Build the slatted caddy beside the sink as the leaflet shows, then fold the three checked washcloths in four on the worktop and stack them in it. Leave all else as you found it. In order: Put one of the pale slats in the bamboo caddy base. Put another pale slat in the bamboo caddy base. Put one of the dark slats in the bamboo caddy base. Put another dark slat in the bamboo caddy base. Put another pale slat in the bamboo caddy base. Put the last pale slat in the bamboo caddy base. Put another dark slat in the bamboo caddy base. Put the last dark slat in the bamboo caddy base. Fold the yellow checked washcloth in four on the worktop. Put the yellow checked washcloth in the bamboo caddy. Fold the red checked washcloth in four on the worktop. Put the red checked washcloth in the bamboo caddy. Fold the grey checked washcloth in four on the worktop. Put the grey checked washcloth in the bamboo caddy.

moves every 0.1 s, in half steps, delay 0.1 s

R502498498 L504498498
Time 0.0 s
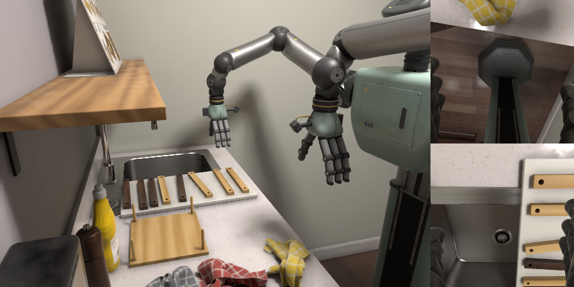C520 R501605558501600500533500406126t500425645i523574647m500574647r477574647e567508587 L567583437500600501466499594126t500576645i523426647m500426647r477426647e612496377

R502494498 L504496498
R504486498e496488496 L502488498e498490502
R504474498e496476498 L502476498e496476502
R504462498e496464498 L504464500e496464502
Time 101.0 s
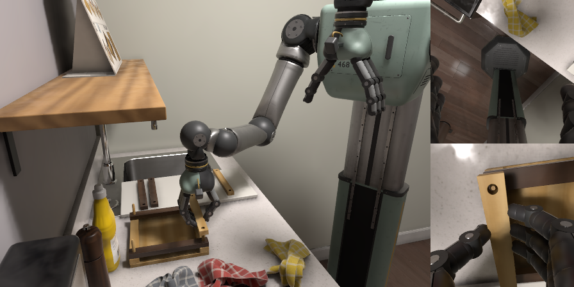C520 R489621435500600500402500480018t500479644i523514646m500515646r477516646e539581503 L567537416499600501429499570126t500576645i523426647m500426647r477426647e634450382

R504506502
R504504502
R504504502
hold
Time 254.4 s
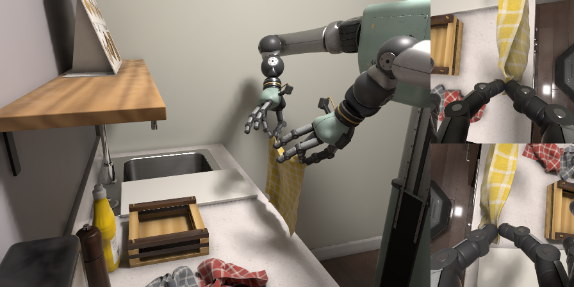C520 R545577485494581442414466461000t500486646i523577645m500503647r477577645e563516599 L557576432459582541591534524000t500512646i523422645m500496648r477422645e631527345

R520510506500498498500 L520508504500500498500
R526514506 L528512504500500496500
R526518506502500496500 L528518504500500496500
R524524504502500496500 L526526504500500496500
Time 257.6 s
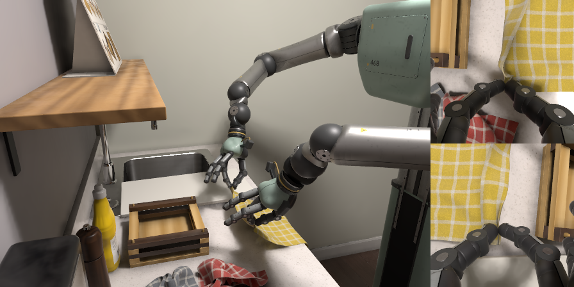C520 R512616476487584447416462461000t500486646i523577645m500503647r477577645e552533579 L525616423456584532590538523000t500512646i523422645m500496648r477422645e618545358

R461506490498500504500 L461506490498500504500e475498514
R463506491498500504500 L463506491499498506500e476502516
R467506491500500504500 L467506491
R473504492500500504500 L473506492500500504500
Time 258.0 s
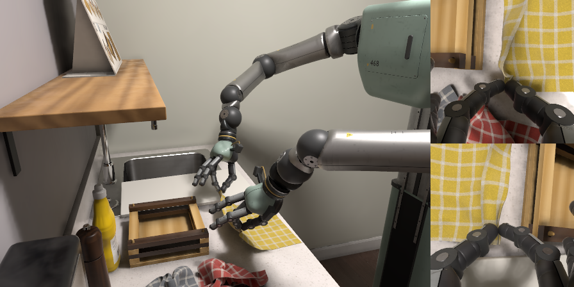C520 R503618473485583446417459461000t500486646i523577645m500503647r477577645e551534574 L516618421454583531588541523000t500512646i523422645m500496648r477422645e614545361

R482502494 L480504494
R490502497 L490502497498500502500
R496500500 L496498500
hold
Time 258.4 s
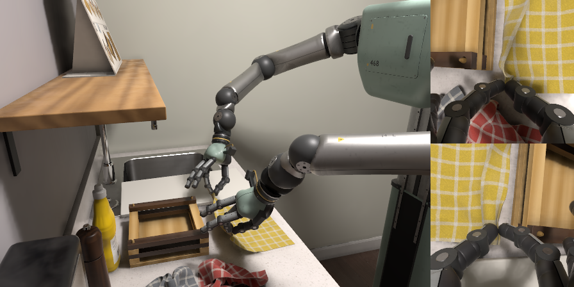C520 R498619472483582446418458461000t500486646i523577645m500503647r477577645e549535571 L511619419452582531588542523000t500512646i523422645m500496648r477422645e611545363

hold
hold
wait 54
R506498503 L506498503
R510496505e498496500 L512496503500500498500
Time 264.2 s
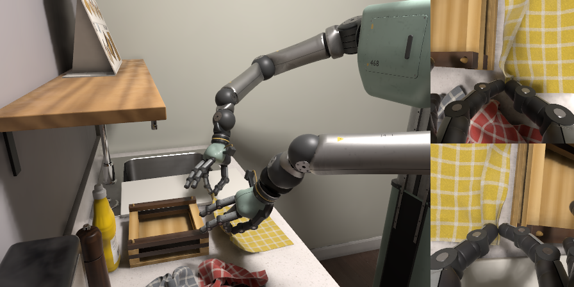C520 R498619472483582446418458462000t500486646i523577645m500503647r477577645e550535571 L511619419452582530588542523000t500512646i523422645m500496648r477422645e611545363

R516496505502502498500e498492502 L518494506
R519494508502504496500 L523492508500500496500
R523494510504504496500 L529494511501500494500
R527494510504504496500 L531492513501498494500
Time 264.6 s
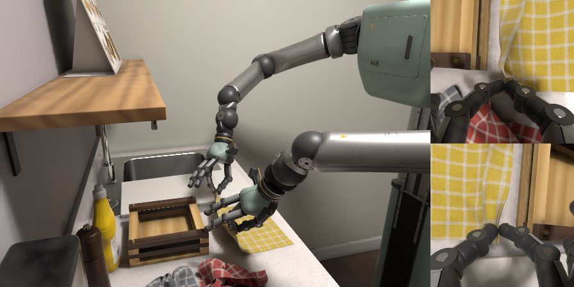C520 R502619474484584448416460462000t500486646i523577645m500503647r477577645e550533573 L515618421455584531589540523000t500512646i523422645m500496648r477422645e612545361

R529494509505504494500 L535492515501500494500
R529496511505504494500 L535492513499500494500
R527496510505504494500 L535494511499498494500
R529502511504504496500 L535494513501498494500
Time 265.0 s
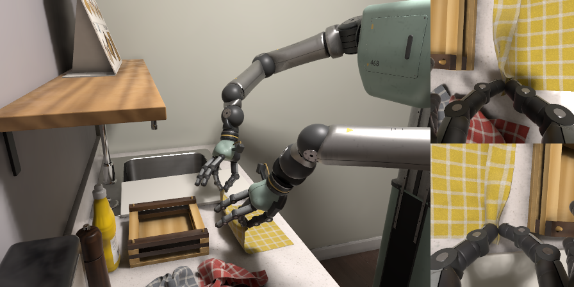C520 R508618476486586451414465464000t500486646i523577645m500503647r477577645e551533575 L522616424458586530590536524000t500512646i523422645m500496648r477422645e614545360

R527506508504504496500 L533498513501498494500
R527510508506502497500 L533504513499498494500
R525512510506502497500 L533510513497498494500
R527512508504504496500 L531512511497498494500
